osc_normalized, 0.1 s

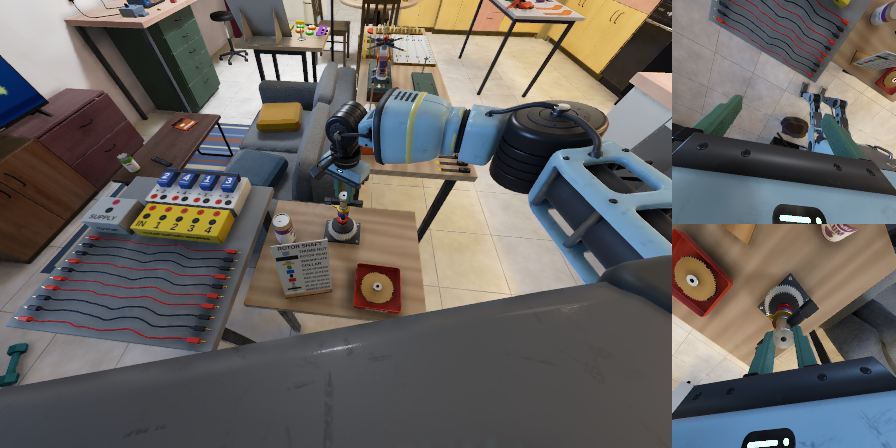R 582 -103 188, -1 0 -100, 71 70 0, 26. L 309 429 510, 0 0 -100, 0 -100 0, 110. Base. Head -9 55. Camera 170 -12 652, 57 -9 -82, -16 -99 0

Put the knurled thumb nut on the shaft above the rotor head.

[0.000, 0.000, 0.000, -0.007, 0.001, -0.331, 0.74, 0.000, 0.000, 0.000, 0.000, 0.000, 0.000, -1.00, 0.000, 0.000, 0.000, 0.000, 0.000]
